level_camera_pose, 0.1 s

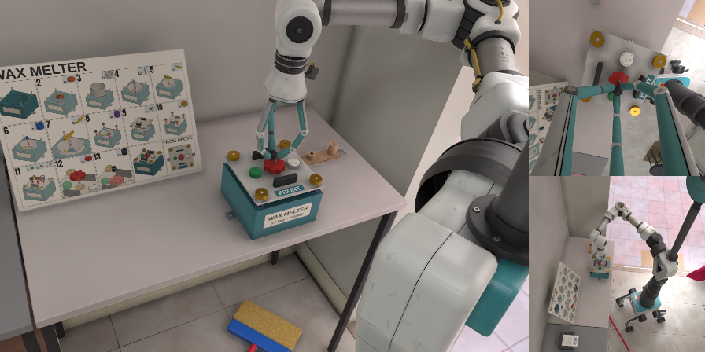R 96 591 795, -1 100 0, 27 0 -96, 12, tips 0 -10 198, 11 7 199, -13 7 199. Base. Camera 753, 8 64 77, 99 -13 0
R524648449499600500527500404012t500500500i500500500m500500500 B500500500

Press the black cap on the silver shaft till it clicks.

R526648449500600500527500404000t500511497i482493493m518492493
